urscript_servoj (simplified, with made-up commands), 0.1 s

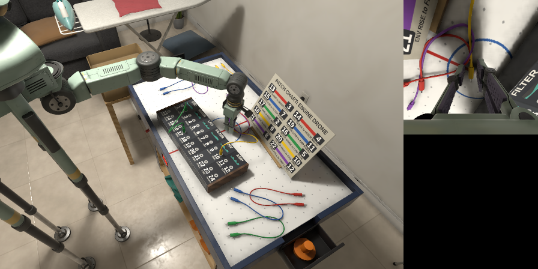R joints 16 91 91 56 89 90 13, 710 -464 785, 0 0 -100, -100 -10 0, 26. Torso joints 606. Base. Camera 54 -855 1660, 47 41 -78, 66 -75 0
servoj([0.2809, 1.5859, 1.5827, 0.9688, 1.5536, 1.5693, 0.2252])
rq_move(200)
set_torso([0.606])
set_base([0.000, 0.000, 0.0000])

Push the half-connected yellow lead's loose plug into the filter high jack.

servoj([0.2822, 1.5788, 1.5867, 0.9653, 1.5555, 1.5630, 0.2281])
set_base([0.000, 0.000, -0.0001])
